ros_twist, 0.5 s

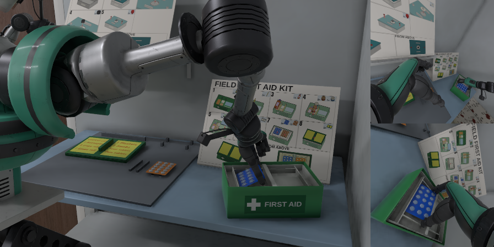R 435 -457 94, 16 -36 -92, 92 39 0, 91, tips 15 -5 125, 23 100 126, 6 100 125, -10 43 56, -22 42 51. L 439 34 386, -11 -83 -55, -98 17 -7, 96, tips 15 12 123, 21 -106 124, 4 -106 125, -13 -107 122, -28 -104 102. Base. Camera -470 -656 507, 87 39 -29, 41 -91 -1

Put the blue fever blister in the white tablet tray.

right_twist: {linear: {x: 0.000, y: 0.000, z: 0.000}, angular: {x: 0.00, y: 0.00, z: 0.00}}
right_gripper: {position: 0.095}
right_thumb: {thumb_x: -0.001, thumb_y: -0.020, thumb_z: -0.002}
right_index: {index_x: 0.000, index_y: 0.008, index_z: -0.002}
right_middle: {middle_x: 0.000, middle_y: 0.014, middle_z: 0.000}
right_ring: {ring_x: 0.000, ring_y: 0.000, ring_z: 0.000}
right_little: {little_x: 0.000, little_y: 0.000, little_z: 0.000}
left_twist: {linear: {x: 0.000, y: 0.000, z: 0.000}, angular: {x: 0.00, y: 0.00, z: 0.00}}
left_gripper: {position: 0.096}
left_thumb: {thumb_x: 0.000, thumb_y: 0.000, thumb_z: 0.000}
left_index: {index_x: 0.000, index_y: 0.000, index_z: 0.000}
left_middle: {middle_x: 0.000, middle_y: 0.000, middle_z: 0.000}
left_ring: {ring_x: 0.000, ring_y: 0.000, ring_z: 0.000}
left_little: {little_x: 0.000, little_y: 0.000, little_z: 0.000}
cmd_vel: {linear: {x: 0.000, y: 0.000}, angular: {z: 0.000}}
